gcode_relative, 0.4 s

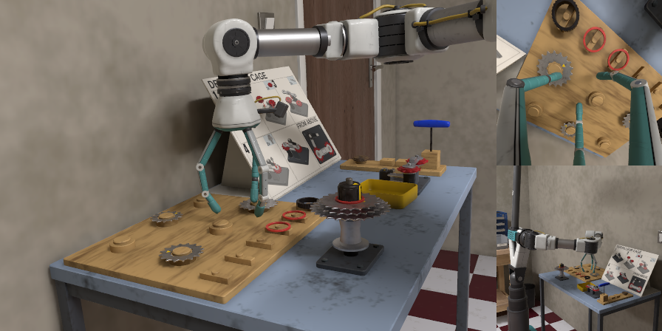R 578 -143 43, 0 0 -100, -10 100 0, 81, tips 0 -47 199, 40 23 199, -41 24 199. Camera 110 588 322, 51 -83 -23, -86 -51 -7

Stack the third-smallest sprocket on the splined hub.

G91 G1 X1.8 Y-43.5 Z4.1 A0.0 B0.0 C0.0 S81.1
